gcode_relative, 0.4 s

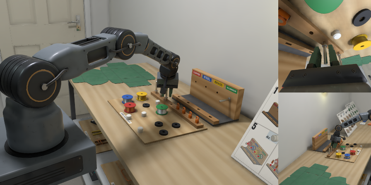R 705 230 864, 22 26 -94, -77 64 0, 24. Base. Camera -59 -633 1314, 53 76 -37, 82 -57 2

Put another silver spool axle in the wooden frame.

G91 G1 X0.1 Y0.2 Z-2.7 A0.0 B0.0 C0.0 S0.0
